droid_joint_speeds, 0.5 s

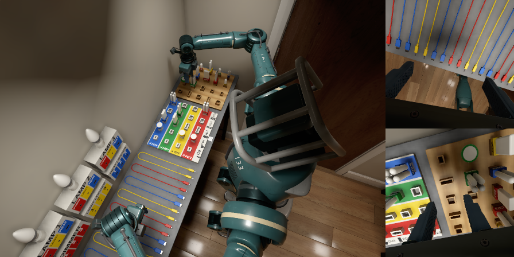R joints 100 75 -99 96 93 -91 28, 435 -431 156, 0 0 -100, -11 -99 0, 44. L joints -26 126 29 114 118 -76 37, 394 314 234, 0 0 -100, 0 -100 0, 110. Torso joints 421. Base. Camera 169 322 1045, 16 -46 -87, -96 -27 -4

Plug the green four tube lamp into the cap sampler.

[-0.09, 0.10, 0.01, -0.21, -0.04, 0.06, -0.31, 0.60, 0.00, 0.00, 0.00, 0.00, 0.00, 0.00, 0.00, 0.00, 0.000, 0.000, 0.000, 0.000]
